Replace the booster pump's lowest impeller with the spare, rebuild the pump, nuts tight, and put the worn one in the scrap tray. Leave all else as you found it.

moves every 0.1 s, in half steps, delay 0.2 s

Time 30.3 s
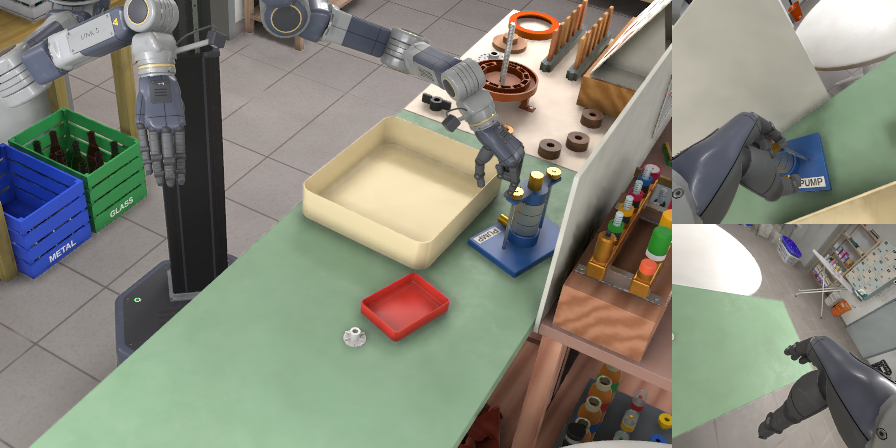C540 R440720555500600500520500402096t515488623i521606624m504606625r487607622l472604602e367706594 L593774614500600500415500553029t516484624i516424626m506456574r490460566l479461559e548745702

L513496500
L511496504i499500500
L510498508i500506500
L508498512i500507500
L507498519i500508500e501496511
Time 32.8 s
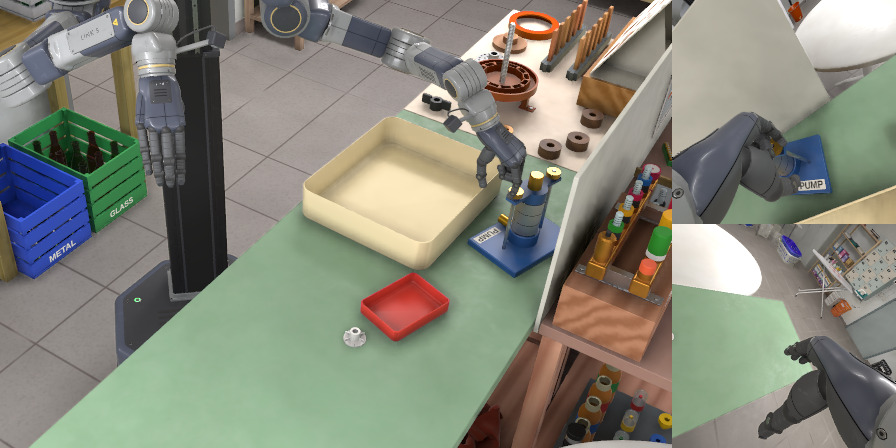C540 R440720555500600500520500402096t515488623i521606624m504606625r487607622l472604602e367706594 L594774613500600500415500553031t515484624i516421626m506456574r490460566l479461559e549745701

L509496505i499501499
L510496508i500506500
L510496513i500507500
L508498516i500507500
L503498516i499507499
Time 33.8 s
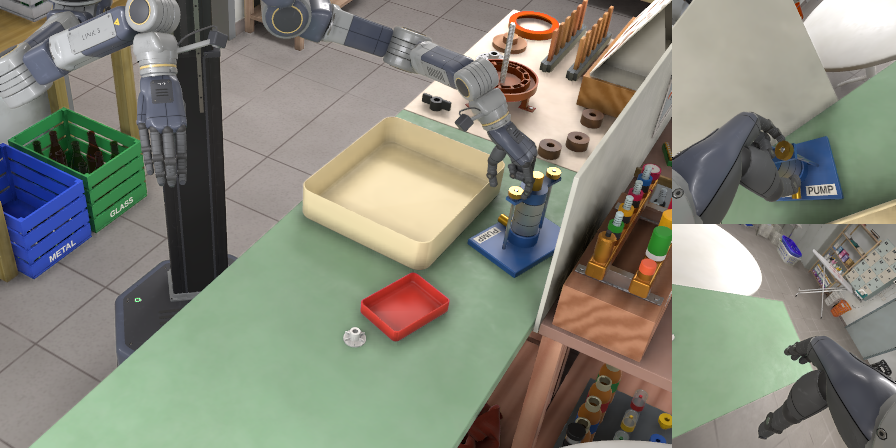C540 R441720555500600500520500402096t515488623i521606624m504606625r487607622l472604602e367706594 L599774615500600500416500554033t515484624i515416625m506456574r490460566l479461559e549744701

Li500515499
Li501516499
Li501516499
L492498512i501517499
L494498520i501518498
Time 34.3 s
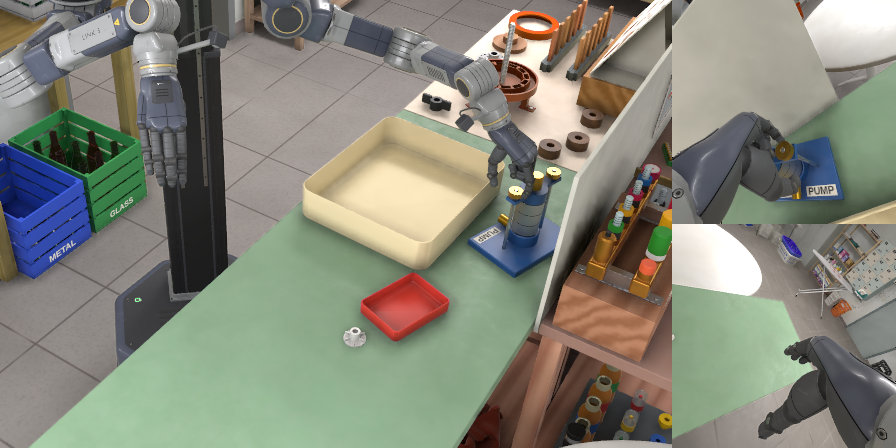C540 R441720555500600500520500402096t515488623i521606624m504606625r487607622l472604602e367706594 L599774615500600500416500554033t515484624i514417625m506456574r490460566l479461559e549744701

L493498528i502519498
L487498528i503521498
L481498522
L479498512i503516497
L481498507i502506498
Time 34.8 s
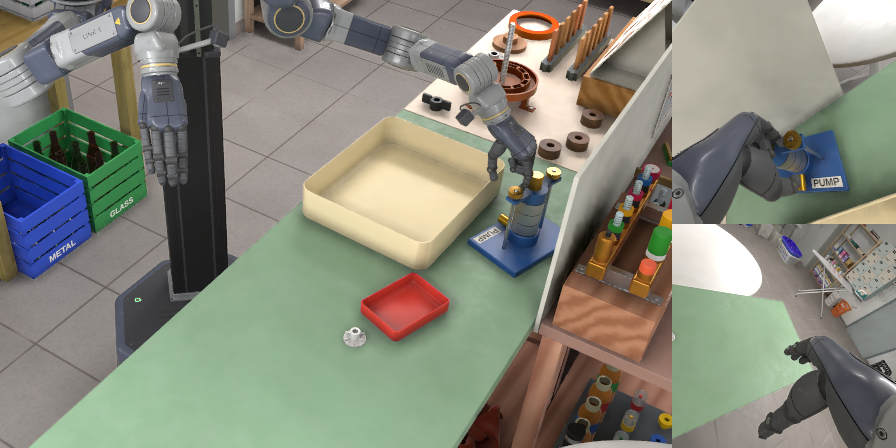C540 R441720556500600500521500402096t515488623i521606624m504606625r487607622l472604602e367706594 L600774621500600500415500552028t515484624i514427625m507456574r490460566l479461559e548745705

L485500505i499491501
L486500504i499486502
L485500500i498487502e501496502
L484498494i499492501
L487498486i500493501
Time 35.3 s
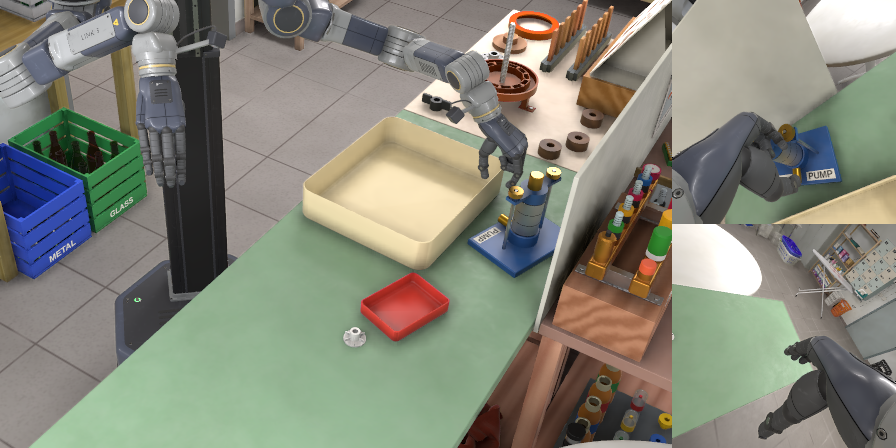C540 R440720555500600500520500402096t515488623i521606624m504606625r487607622l472604602e367706594 L596774622500600500415500553026t515484624i516430624m507456574r490460566l479461559e547746707

L488498479
L491498476i501493501
L496500473
L503500474i500490501
L508500479i500488501
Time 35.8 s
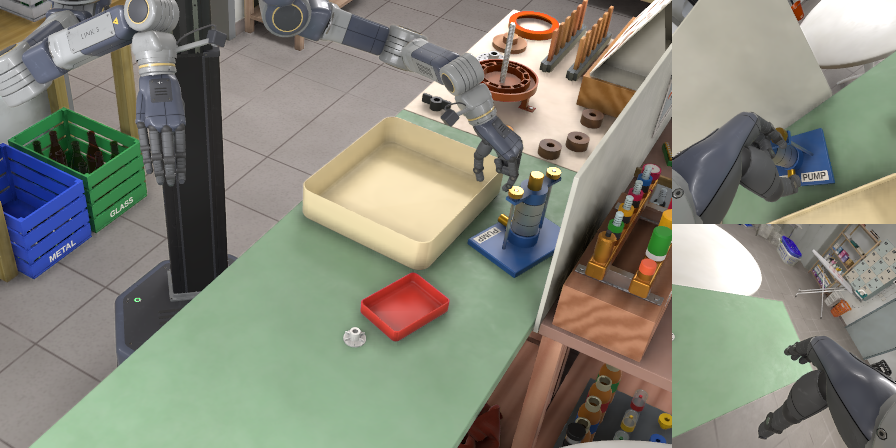C540 R440720555500600500520500402096t515488623i521606624m504606625r487607622l472604602e367706594 L592774618500600500415500553027t515484624i515428625m507456574r490460566l479461559e547745705

L511500486i499488500
L514500491i499490500
L514496498
L512496501i499498500
L509496505i500504500
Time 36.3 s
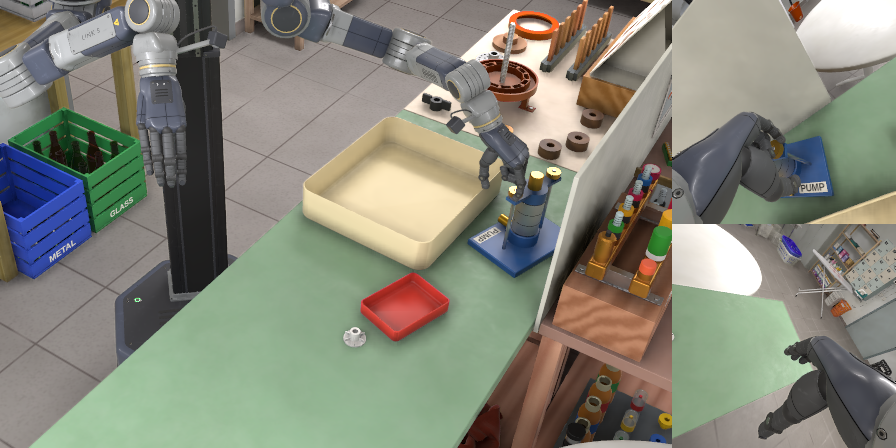C540 R440720555500600500520500402096t515488623i521606624m504606625r487607622l472604602e367706594 L595774613500600500415500553033t515484624i515417626m506456574r490460566l479461559e549744700

L509498509i500507500
L509498515i500507500
L506498523i499507499
L504498527i499508499
L499498531i499511499e498498519
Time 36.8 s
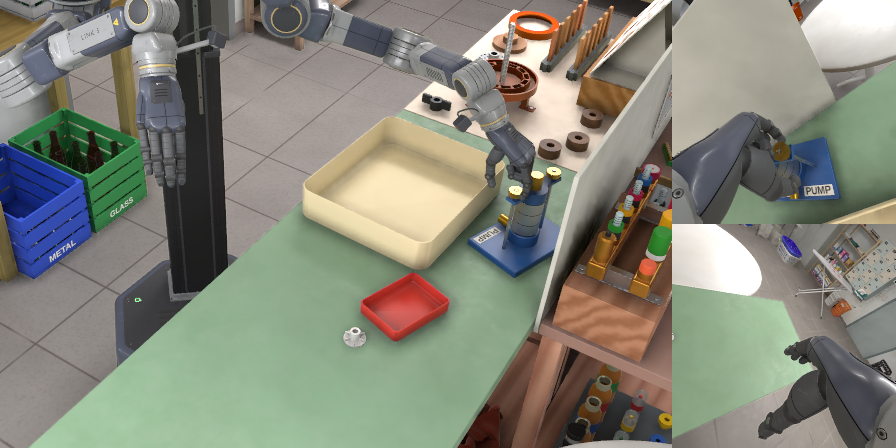C540 R440720555500600500520500402096t515488623i521606624m504606625r487607622l472604602e367706594 L598774614500600500416500554033t515484624i516416626m506456574r490460566l479461559e549744700

L494498529i499514499
L488498526i501516499
L482498517i502516499
L478498510
L480498505i501505500
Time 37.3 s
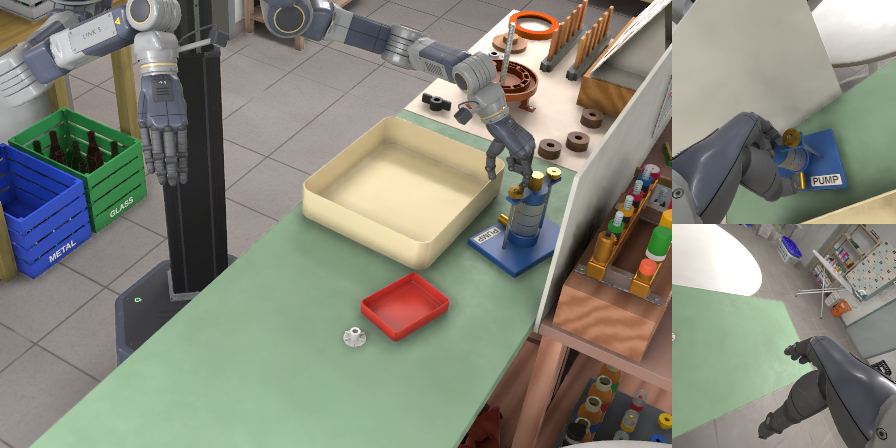C540 R441720556500600500520500402096t515488623i521606624m504606625r487607622l472604602e367706594 L599774622500600500415500553030t515484624i514423625m506456574r490460566l479461559e548744706

L485500500i500498501
L486498498i500493501
L486498493i500493501
L488498488i500493500
L489498481i500493500
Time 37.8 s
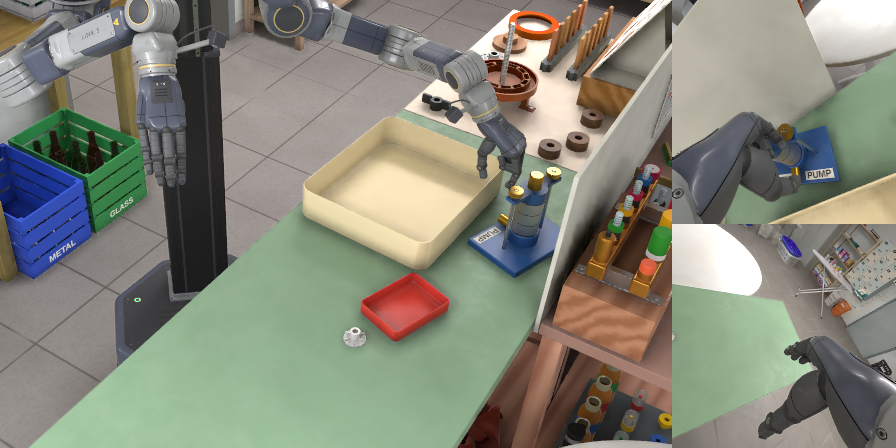C540 R440720555500600500520500402096t515488623i521606624m504606625r487607622l472604602e367706594 L595774622500600500415500553027t515484624i515428625m506456574r490460566l479461559e547746707

L492498477i500492500
L495500476i500491501
L502500477i500489501
L509500481i500488501
L513498485i499488501
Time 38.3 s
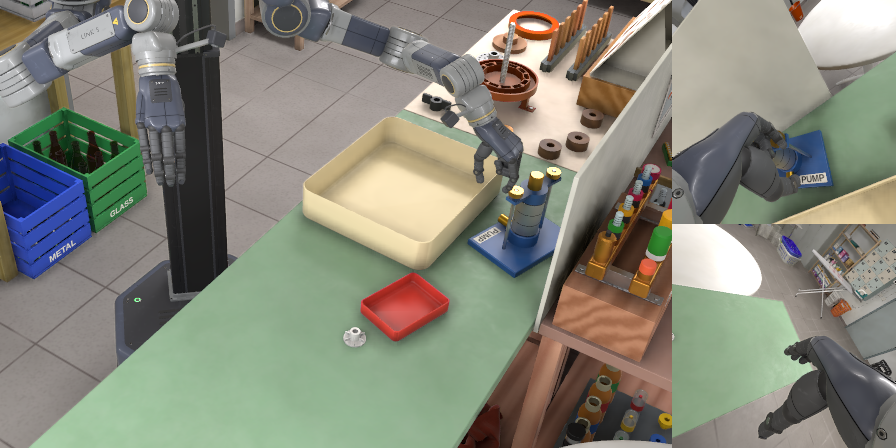C540 R440720555500600500520500402096t515488623i521606624m504606625r487607622l472604602e367706594 L592774616500600500415500553027t515484624i515427625m506456574r490460566l479461559e548746703

L514498491i499490500
L514496498i499494500
L512496501i499499500e505490496
L510498507i500504500
L510498511i500507500
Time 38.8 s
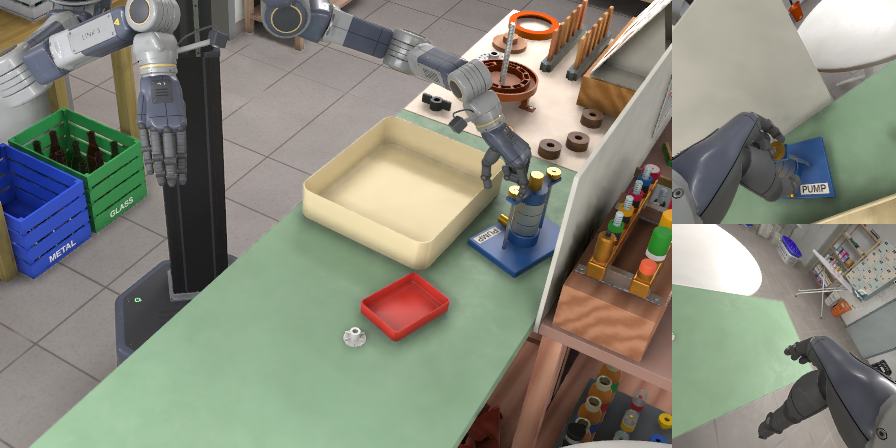C540 R441720555500600500520500402096t515488623i521606624m504606625r487607622l472604602e367706594 L596774613500600500415500553034t514484624i515415626m506456574r490460566l479461559e549744699

L508498516i500507500
L506498517i499507499
L502498514i499508499
Li499510499
Li499511499
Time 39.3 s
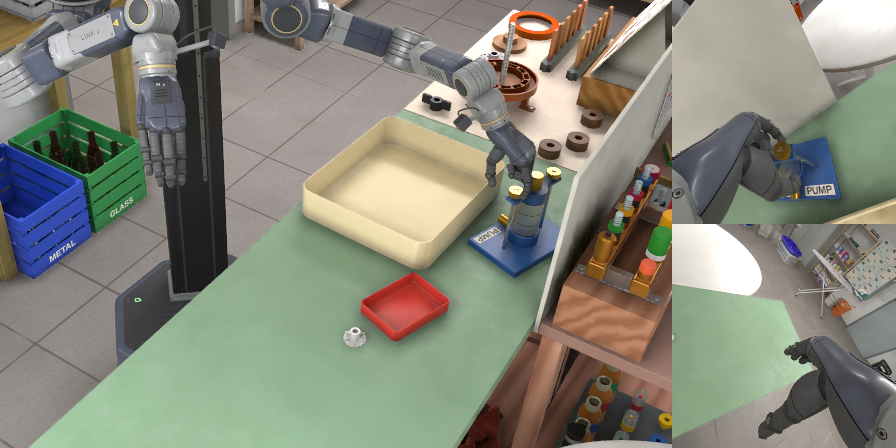C540 R440720555500600500520500402096t515488623i521606624m504606625r487607622l472604602e367706594 L598774615500600500416500554033t514484624i516416626m506456574r490460566l479461559e549744701

Li499513499
Li500514499
Li500515499
Li500516499
Li500517499
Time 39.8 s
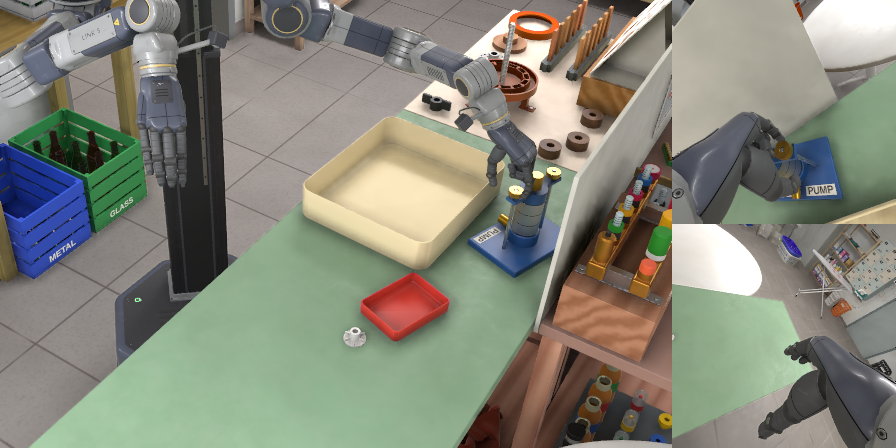C540 R441720555500600500520500402096t515488623i521606624m504606625r487607622l472604602e367706594 L599774615500600500416500554033t514484624i515416625m506456574r490460566l479461559e549744701

Li501518498
Li501519498
Li501519498
Li501520498
Li501521497
Li501521497
L492498517i502522497
L495498527i502523497
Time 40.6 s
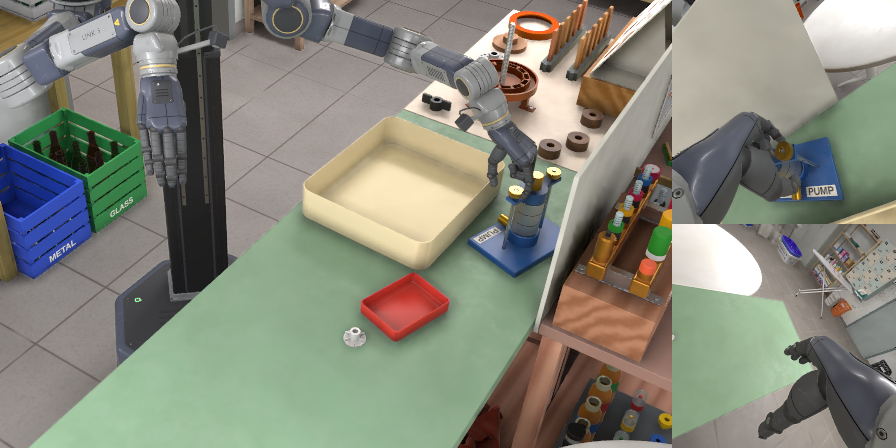C540 R441720555500600500520500402096t515488623i521606624m504606625r487607622l472604602e366706594 L599774615500600500416501554032t514484624i515418626m506456574r490460566l479461559e549744701

L491498533i502524496
L483498530i502525496
L478498519i504523496
L479496507i502510498
L485498507i499489502
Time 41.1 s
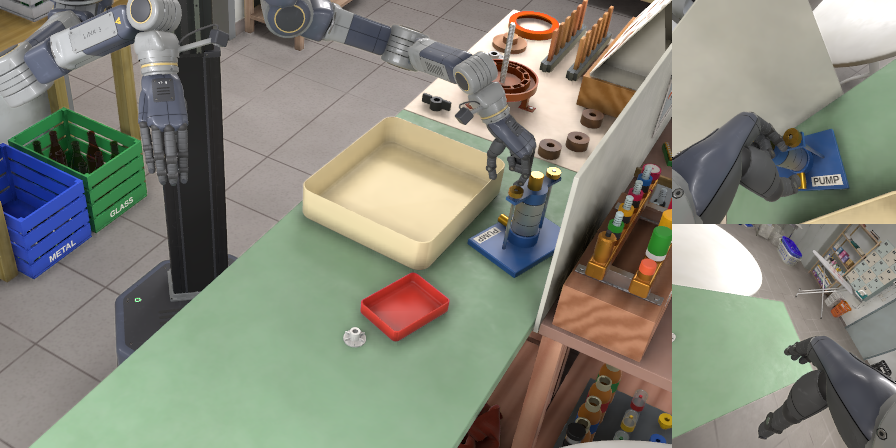C540 R441720556500600500521500402096t515488623i521606624m504606625r487607622l472604602e367706594 L599774621500600500415500553023t514484624i516437623m507456574r490460566l479461559e548745705

L487500506i498482503
L487500501i499483503
L486498498e502496499
L484498490i500493501
L485498483i500494500
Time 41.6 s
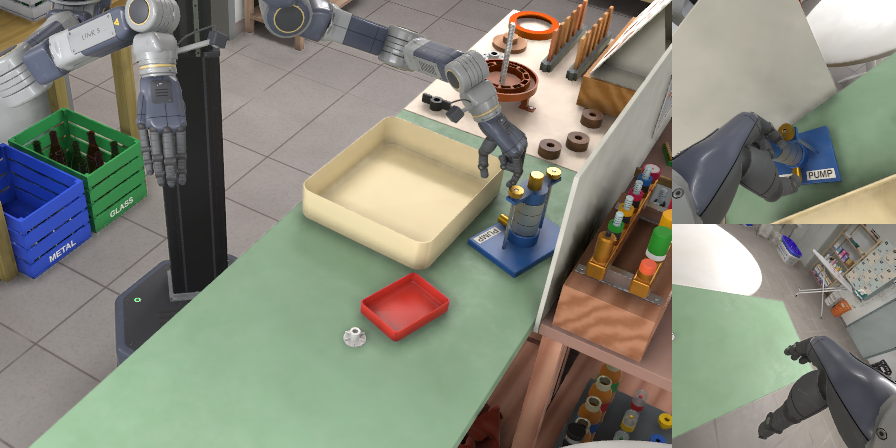C540 R441720555500600500520500402096t515488623i521606624m504606625r487607622l472604602e367706594 L595774622500600500415500553028t515484624i515427625m507456574r490460566l479461559e547746707

L489498476
L495498474i500493501
L500500476i500491501
L505500478i500489501
L509500482i500487501
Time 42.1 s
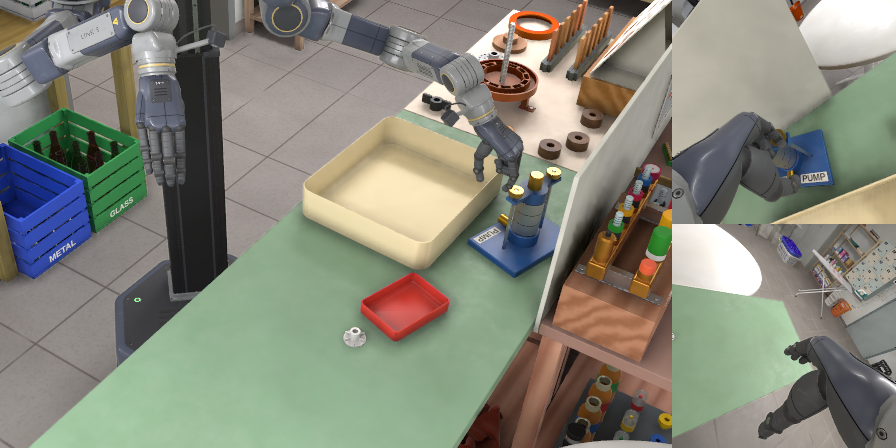C540 R440720555500600500520500402096t515488623i521606624m504606625r487607622l472604602e367706594 L592773617500600500415500553027t514484624i515428625m507456574r490460566l479461559e548745704

L512500488i499487501
L515500493i499491500
L514496498
L511496504i499500499
L509496509i500506500
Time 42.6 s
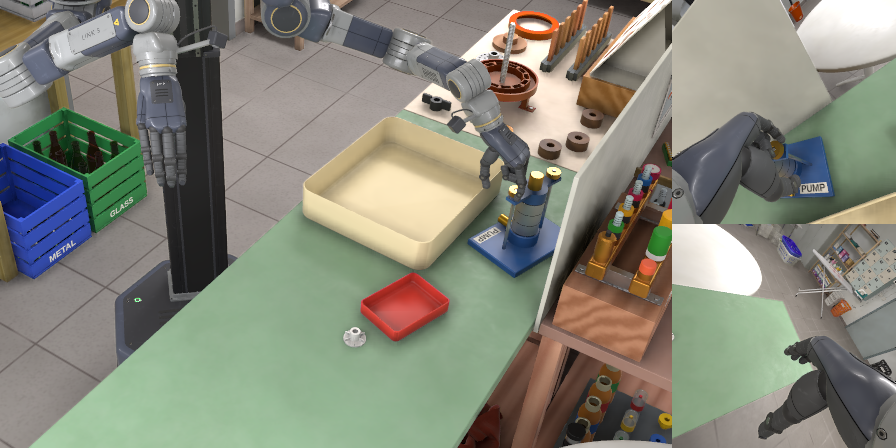C540 R441720555500600500520500402096t515488623i521606624m504606625r487607622l472604602e367706594 L596774613500600500415500553034t514484624i515415626m506456574r490460566l479461559e549744700

L509498514i500507500
L508498518i500507500
L506498523i499508500
L503498530i499509499e499498516
L496498530i499512499e498498519
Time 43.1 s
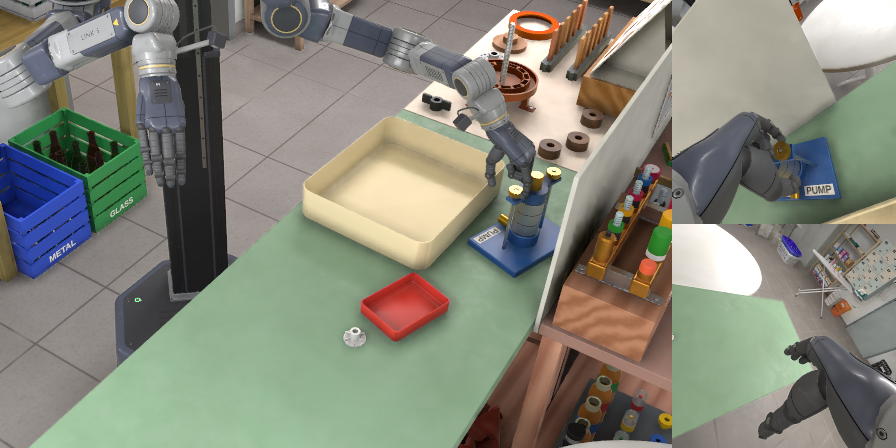C540 R440720555500600500520500402096t515488623i521606624m504606625r487607622l472604602e367706594 L598774614500600500416500554033t514484624i516416626m506456574r490460566l479461559e549744700

L491498528i500515499
L484498523i501517499
L480498514i502515499
L479498507
L482498504i501504500
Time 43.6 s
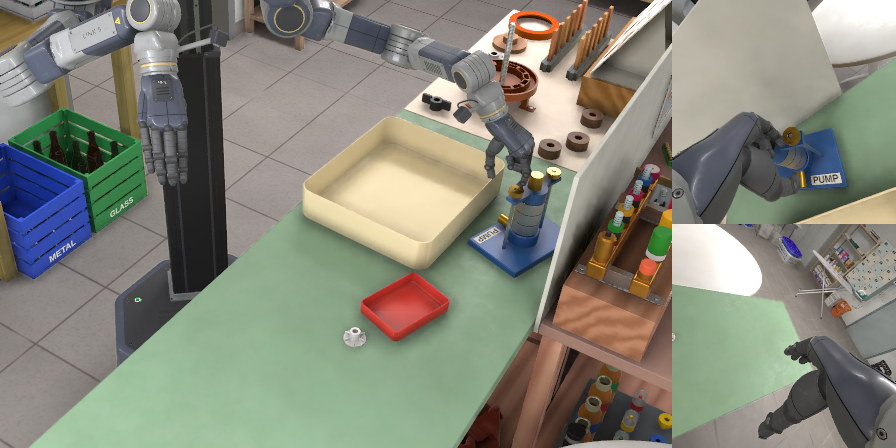C540 R441720556500600500520500402096t515488623i521606624m504606625r487607622l472604602e367706594 L598773622500600500415500553029t515484624i514425625m506456574r490460566l479461559e548745706

L485500500i500497501
L485498496i500492501
L487498491
L489498485i500494500
L490498478i500493500
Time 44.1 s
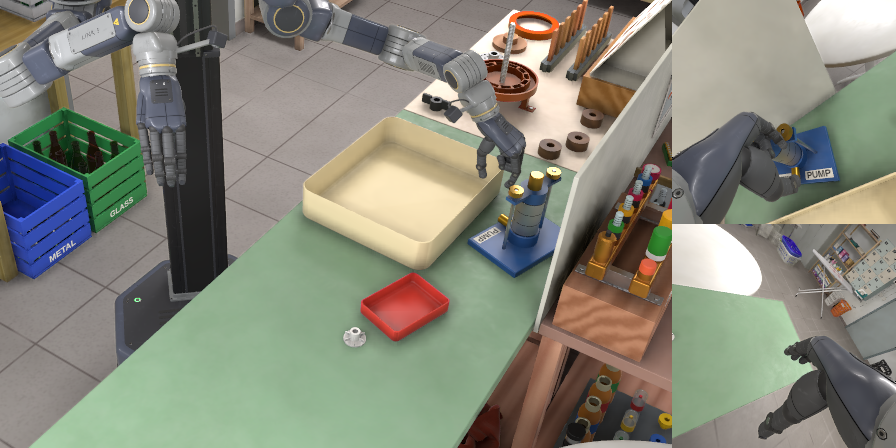C540 R440720555500600500520500402096t515488623i521606624m504606625r487607622l472604602e367706594 L594773621500600500415500553027t515484624i515428625m506456574r490460566l479461559e547746707

L494498477i500492501
L498500477i500491501
L503500479i500489501
L510498484i499489501
L512498488i499489500
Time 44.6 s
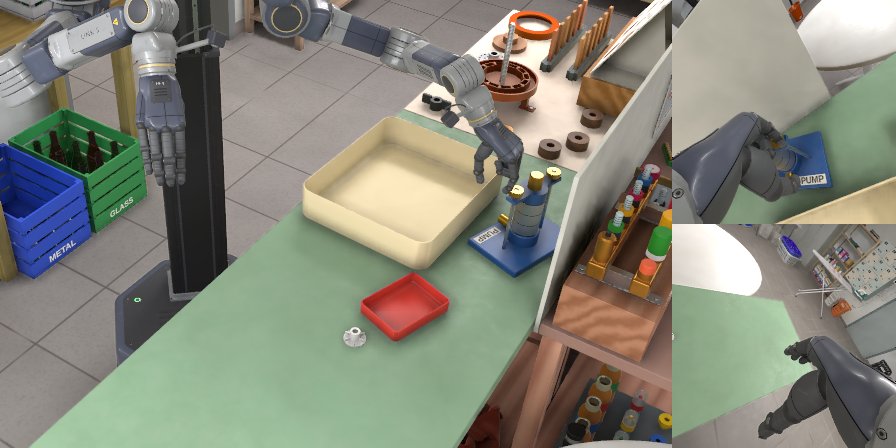C540 R440720555500600500520500402096t515488623i521606624m504606625r487607622l472604602e367706594 L592773616500600500415500553028t515484624i516427625m506456574r490460566l479461559e548745703

L515498493
L514498498i499495500e506490493
L512496503i499499500
L510496508i499504500
L509496514i500506500
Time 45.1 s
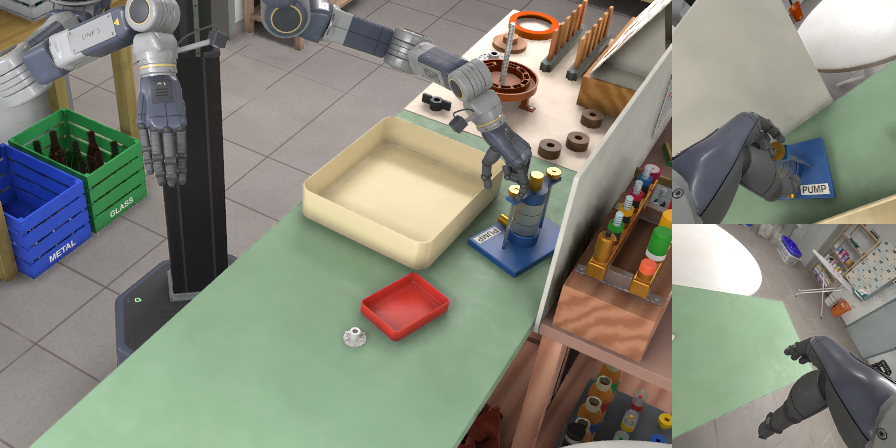C540 R441720555500600500520500402096t515488623i521606624m504606625r487607622l472604602e367706594 L596774613500600500415500553033t514484624i515416625m506456574r490460566l479461559e549744700

L508498516i500507500
L510498513500512500500i500508500
L513498505500526500500i500509499
L517498499499532498500i500509499
L515498495499536498500i499507499
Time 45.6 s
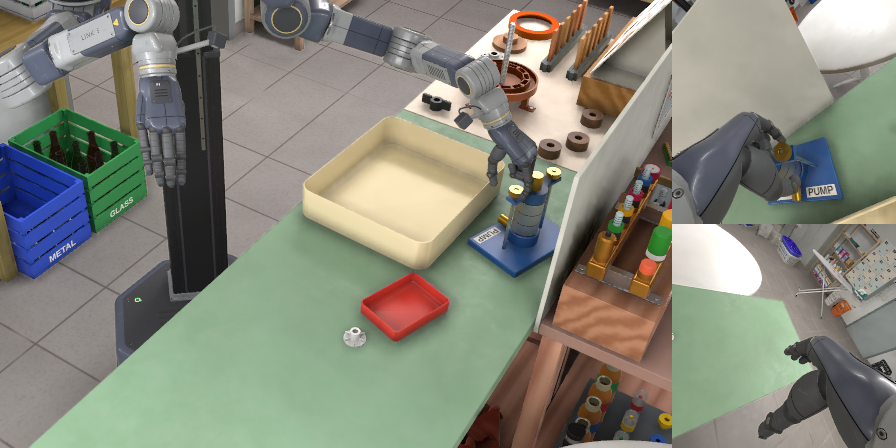C540 R440720555500600500520500402096t515488623i521606624m504606625r487607622l472604602e367706594 L599773614500600500420500559032t514484624i516419626m506456574r490460566l479461559e549743701

L508498494500548500500i499504500e506488493
L501498497500558500500i500499500
L498498501500564500500i500496500
L496498502498566501500i500496500
L496498502498566501500
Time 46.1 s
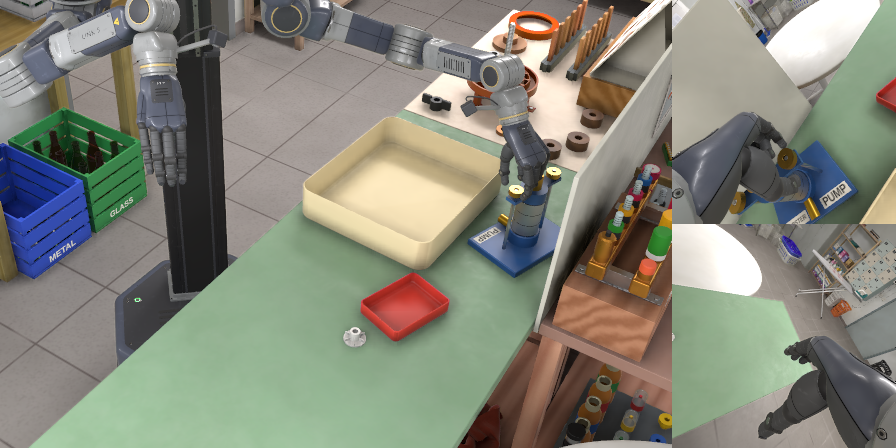C540 R441720555500600500520500402096t515488623i521606624m504606625r487607622l472604602e367706594 L603774614500600500448500585028t514484624i515426625m506456574r490460566l479461559e550742700

L498498501499564498500
L498496501499544498500
hold
L497498503
hold
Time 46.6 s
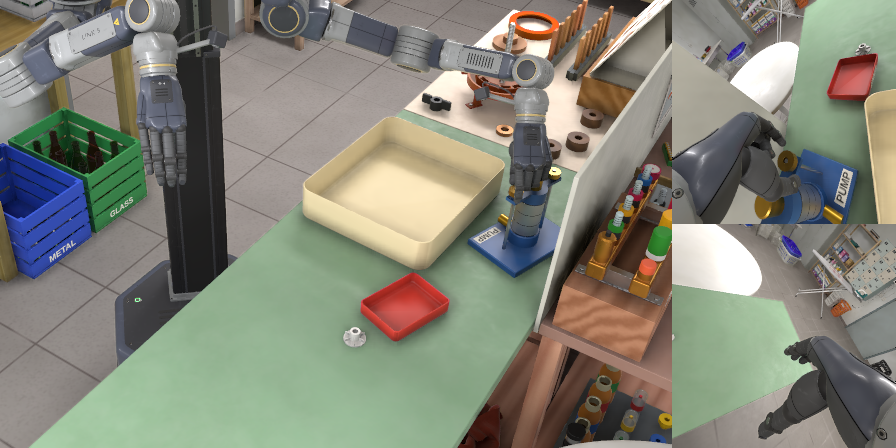C540 R441720555500600500520500402096t515488623i521606624m504606625r487607622l472604602e367706594 L603773613500600500503500600030t514484624i515422625m506456574r490460566l479461559e552738692

hold
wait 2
L497500503
L497500503
hold
hold
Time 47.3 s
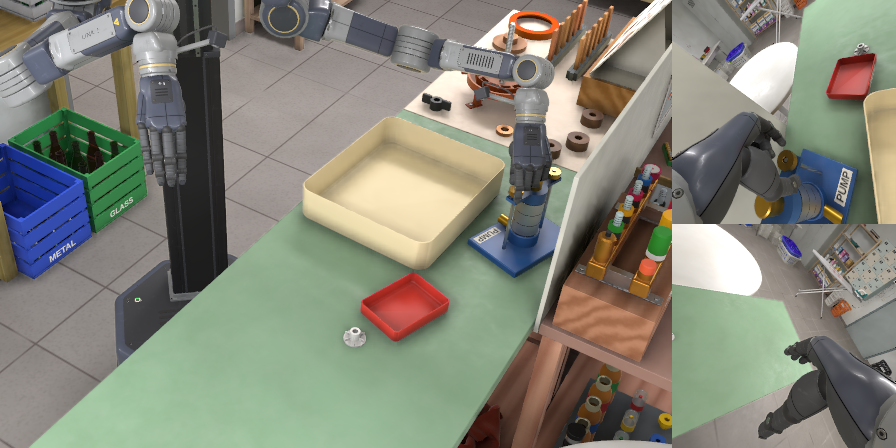C540 R440720555500600500520500402096t515488623i521606624m504606625r487607622l472604602e367706594 L603774613500600500502500600030t514484624i515422625m506456574r490460566l479461559e552738692

Lt500495500i500504500
hold
Li500504500
Lt500496500i500504500
hold
Lt500497500i500504500
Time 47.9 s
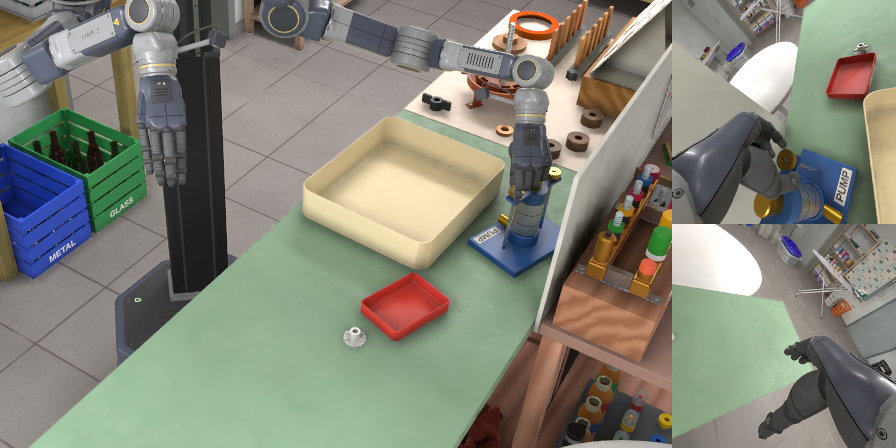C540 R440720555500600500520500402096t515488623i521606624m504606625r487607622l472604602e367706594 L603774614500600500502500600023t515480624i515426625m506456574r490460566l479461559e552738692

Lt500497500i500503500
Lt500497500i500504500
Lt500497500
Lt500496500i500504500
Li500499500
Lt500501500i500499500
Lt501496499i501505499m500500499
Lt501490498i501511498m500500497r500500497l500500497
Lt501486496i502515496
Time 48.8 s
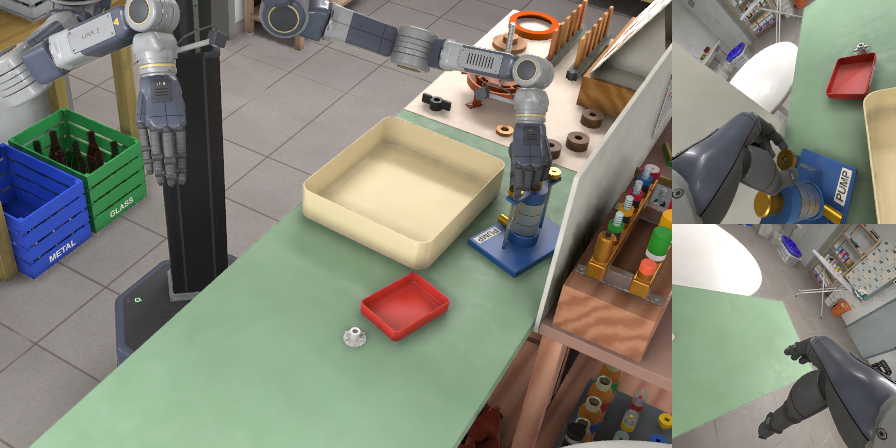C540 R440720555500600500520500402096t515488623i521606624m504606625r487607622l472604602e367706594 L603774614500600500502500600015t515474624i515431625m507456574r490460566l479461559e552738692

Lm500500497r500500497
L496498502500488500500t501486497m500500497r500500497l501499498
L498498501500454500500t501487497m500500497l501499498e495510533
L497498503502428499500m500500497r500500497l501499498
L497498503500418500500m500500497r500500497l500500498
L499498503500416500500
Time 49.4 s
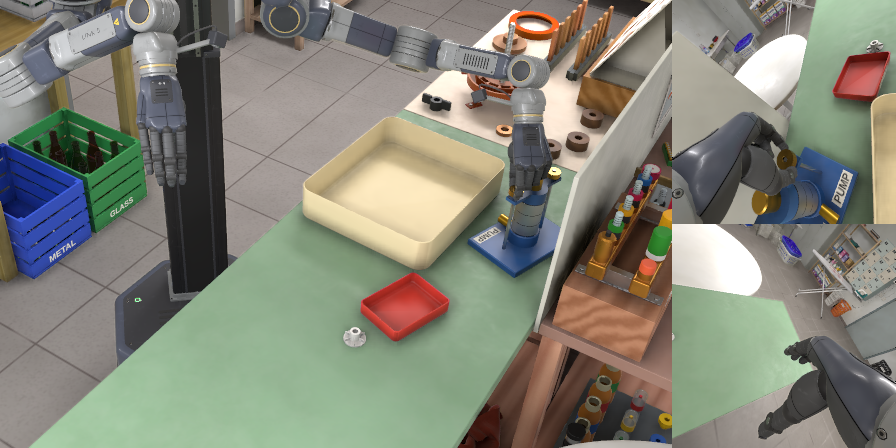C540 R440720555500600500520500402096t515488623i521606624m504606625r487607622l472604602e367706594 L603774613500600500494500600013t514472624i516434625m507456570r490460562l479460556e551739695

L499498503500416500500t503488497m500500497r500499497l500500498
L497492503499430498500
L497480503500462500500e507484490
L493472499m500499498r499499499l500499499
L485470491
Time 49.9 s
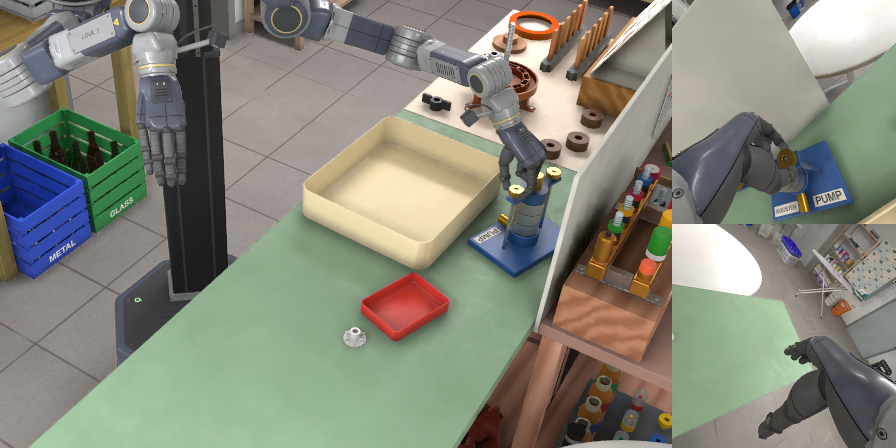C540 R440720555500600500520500402096t515488623i521606624m504606625r487607622l472604602e367706594 L603774613500600500426500568012t515471624i516433625m507456565r490459558l479459553e550742700

L469484477500502500500
L453508456500504500500r500499499
L443536443500504500500
L445562448500504500500e493528470
L456584461500506500500e488534479
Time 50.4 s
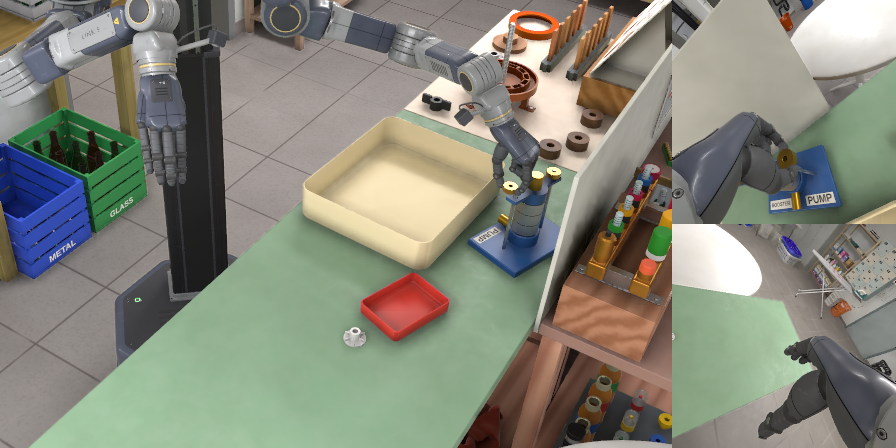C540 R440720556500600500520500402096t515488623i521606624m504606625r487607622l472604602e367706594 L598769610500600500420500560013t516471624i515433625m507455563r490458557l478458552e551740696

L469596477500506500500e482544484
L481600487499504498500e478546490
L488602492499504498500e477544493
L491596495500504500500e479538492
L495576498e481530493
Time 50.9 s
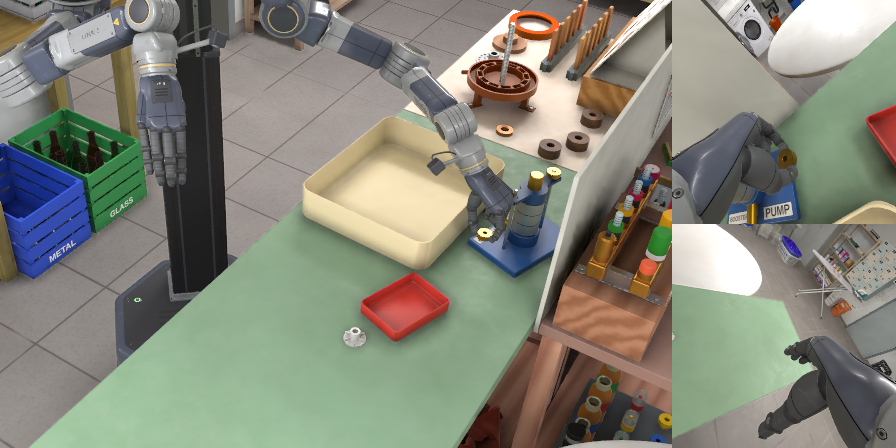C540 R440720555500600500520500402096t515488623i521606624m504606625r487607622l472604602e367706594 L587794598500600500423500564013t516471624i515433625m507455563r490458556l478458551e547750691

L496552502499502498500e487520495
L497532503t500488497l500500499
L499516503
L498504501
hold
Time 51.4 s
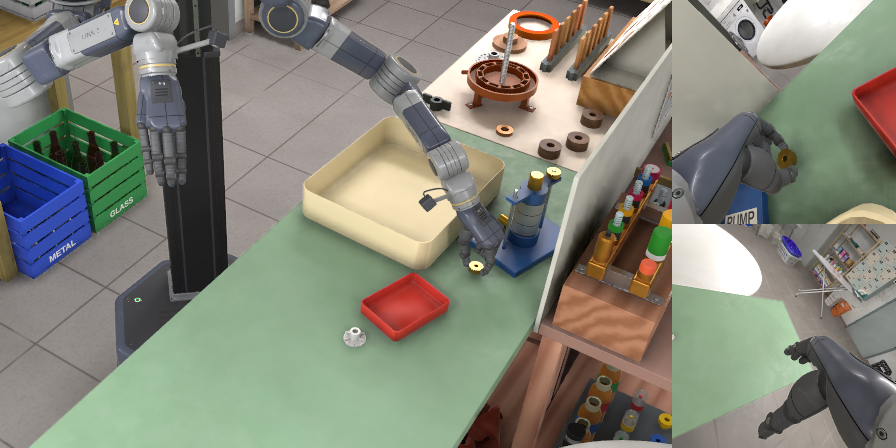C540 R440720555500600500520500402096t515488623i521606624m504606625r487607622l472604602e367706594 L586813597500600500425500566013t516471624i515433625m507455563r490458556l478458551e542758690

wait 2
Lt501492498i501509498
L499496503t500499500i500501500
Lt500501500i500499500
Lt500502500i500498500
Lt500503500i500497500
L498496501t500508500i500494500m500500502r500501502l500501501
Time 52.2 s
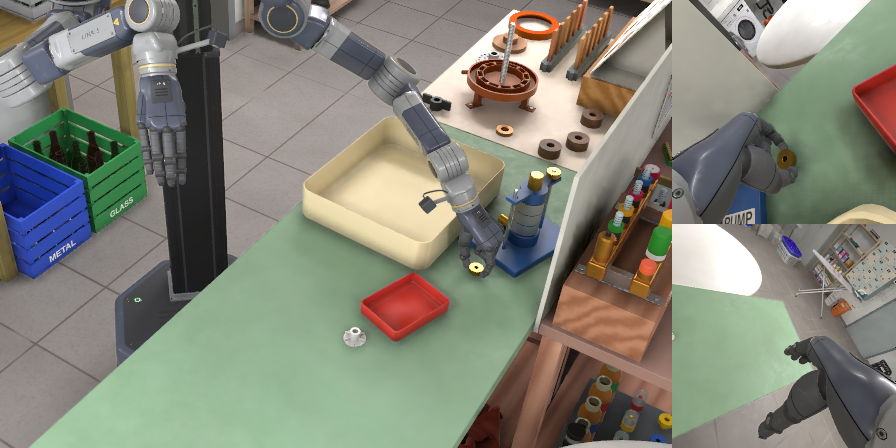C540 R440720555500600500520500402096t515488623i521606624m504606625r487607622l472604602e367706594 L586814597500600500425500566014t515472624i515432625m507455563r490457556l478458551e542758690

L498484501t500510500i500492500m500501505r500503503l501503503
L496466502i500494500m500500506r500502506l500501504
L499440503500498500500m500500506r500501504l501501503
L502414504500496500500m500500506r500500503l501500505e521466502
L503398505500494500500r500500502e525456502
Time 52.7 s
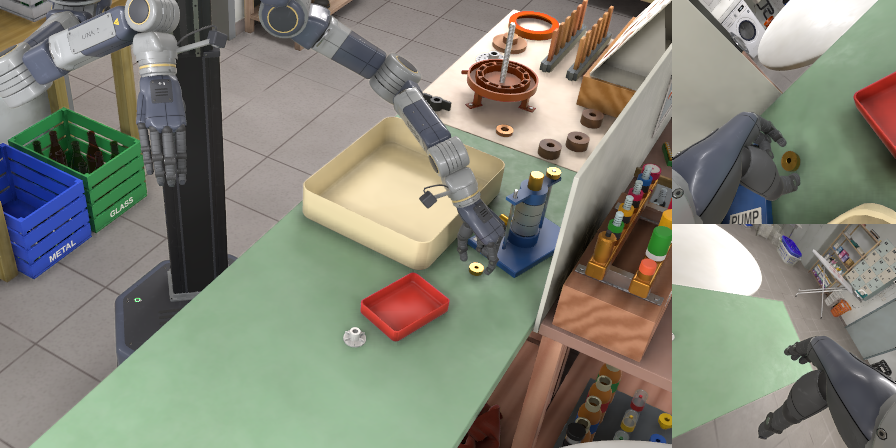C540 R440720555500600500520500402096t515488623i521606624m504606625r487607622l472604602e367706594 L586809597500600500425500566029t515483624i515423625m507456568r490460560l478460554e543757691

L507392510500494500500m500501503r500500502l500500504e525454497
L511390515501494502500r500500502e524452500
Re498494501 L518392520501494502500r500500502e522450501
L532402531500494500500r500500502e519452507
L544414543500494500500r500500502e514456516
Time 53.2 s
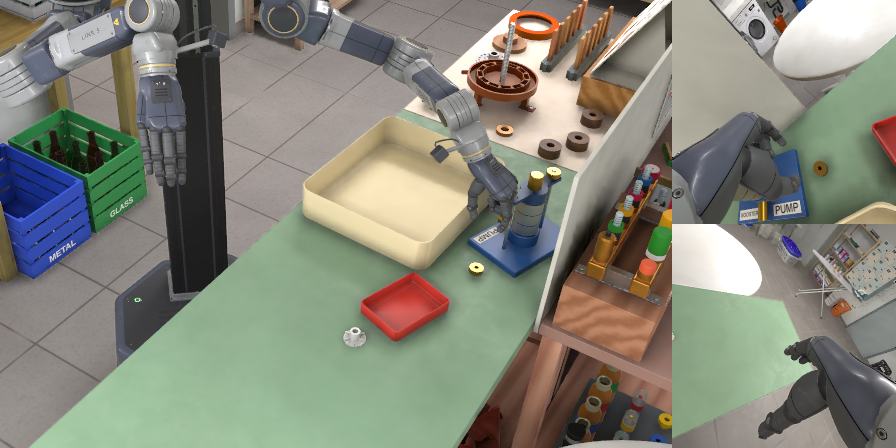C540 R440720555500600500520500402096t515488623i521606624m504606625r487607622l472604602e367706594 L588781599500600500421500562030t515484624i515422625m507457574r490460564l478461559e549746692

L560438558500494500500e509466524
L571462568500494500500e505476529
L578480574500494500500
L579488576500494500500
L579494576500494500500
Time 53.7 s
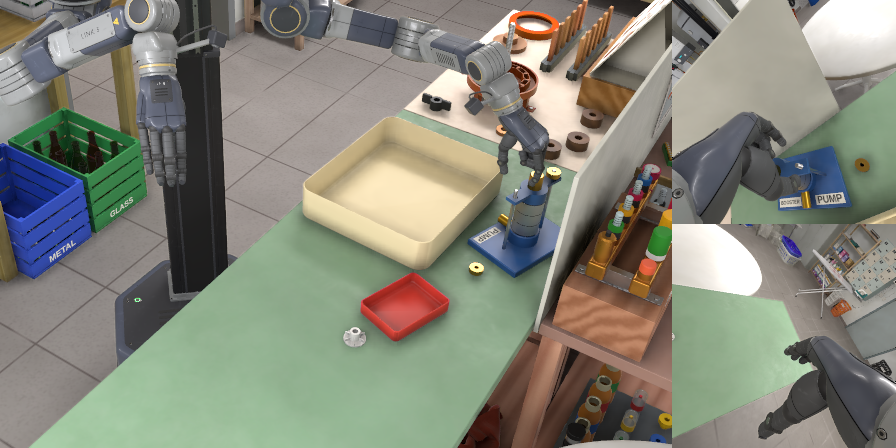C540 R440720555500600500520500402096t515488623i521606624m504606625r487607622l472604602e366705595 L605763614500600500418500557030t515484624i515422625m507457574r490460566l478461559e552735698

L575500571499494498500
L557514555499494498500e499496512
L536526539
L516518519
hold
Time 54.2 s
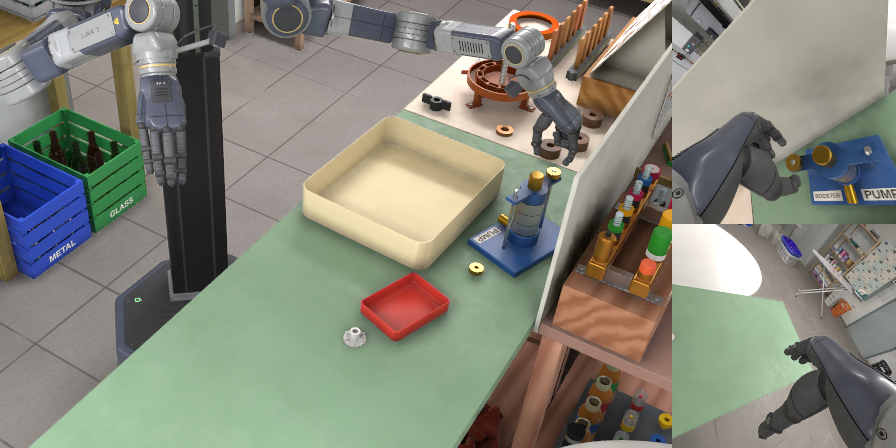C540 R440720555500600500520500402096t515488623i521606624m504606625r487607622l472604602e366705595 L624765632500600500415500553030t515484624i515422625m507457574r490460566l478461559e552734703

hold
hold
L499498503500498500500
hold
L496506502
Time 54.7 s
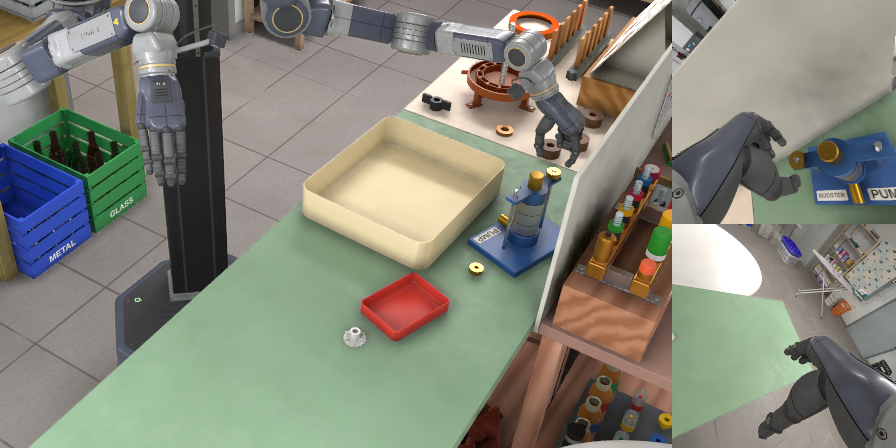C540 R440720555500600500520500402096t515488623i521606624m504606625r487607622l472604602e366705595 L626767633500600500415500552030t515484624i515422625m507457574r490460566l478461559e552735703

L494522501
L495532503
L493532503
L490524507
L485512509
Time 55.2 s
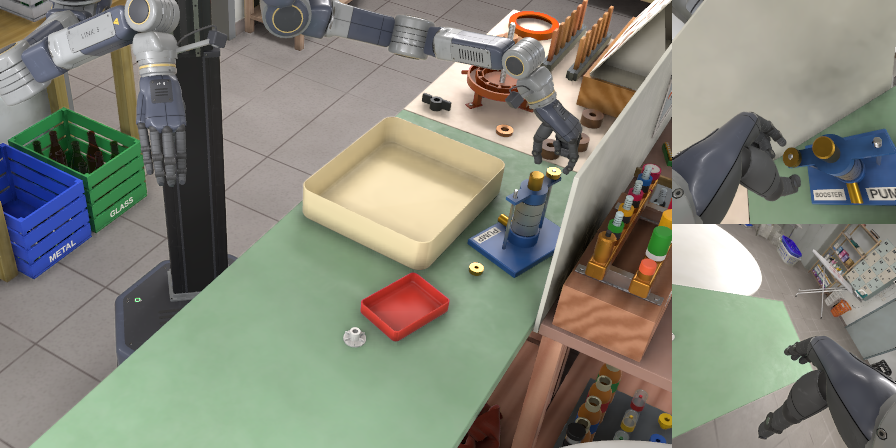C540 R440720555500600500520500402096t515488623i521606624m504606625r487607622l472604602e366705595 L625772633500600500414500552030t515484624i515422625m507457574r490460566l478461559e551737703

L486502513
L490500522
L493500528i500506500
L491500528i500509500
L488500526i500511500
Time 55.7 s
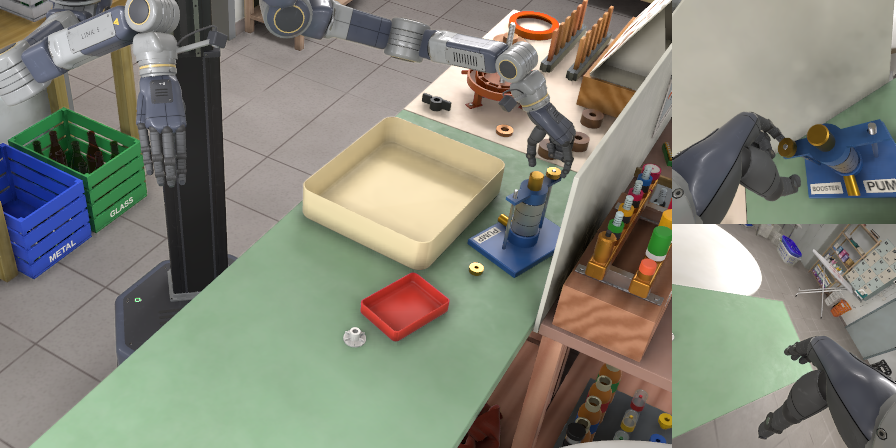C540 R440720555500600500520500402096t515488623i521606624m504606625r487607622l472604602e366705595 L623775636500600500414501552033t515484624i515415625m507457574r490460566l478461559e549741707

L484498518i501512500
L482496513i501511500e496498515
L481496507
L483498501
L483500497i500497500
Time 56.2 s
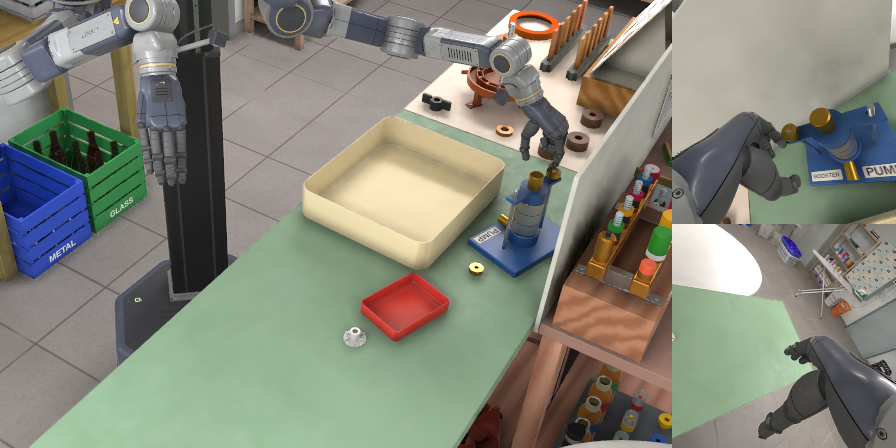C540 R440720555500600500520500402096t515488623i521606624m504606625r487607622l472604602e366705595 L620775642500600500414500552028t515484624i515427625m507457574r490460566l478461559e547742712

L485498491i500495500
L485496487i500494500
L489498481i500494500
L493500475i500494500
L496500471i500492500
